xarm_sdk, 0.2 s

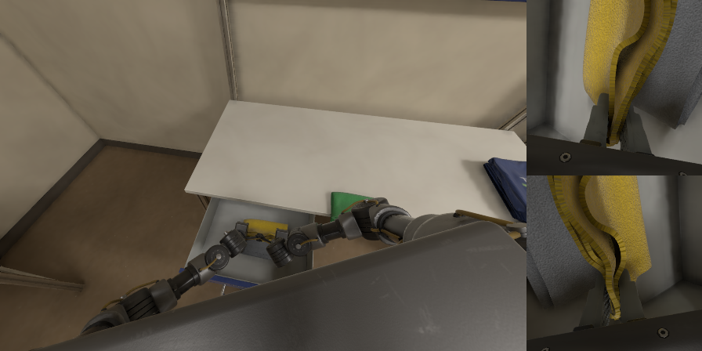R 357 -155 752, 45 -21 -87, 79 -37 49, 12. L 424 -8 751, 44 -21 -87, -79 37 -49, 13. Base. Head -14 54. Camera 120 -18 1603, 56 -14 -81, -25 -97 0
right.set_servo_cartesian([356.7, -155.5, 751.7, 150.6, -0.1, 65.0])
right.set_gripper_position(90)
left.set_servo_cartesian([424.5, -8.4, 751.1, -150.7, 0.1, -115.0])
left.set_gripper_position(102)
base.move(0.0, 0.0, 0.0)
head.move(-14.2, 54.4)

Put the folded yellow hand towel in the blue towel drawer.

right.set_servo_cartesian([343.2, -148.9, 736.7, 151.5, 0.2, 65.0])
right.set_gripper_position(69)
left.set_servo_cartesian([411.8, -2.1, 737.1, -151.2, 0.0, -115.0])
left.set_gripper_position(72)
head.move(-14.3, 54.4)
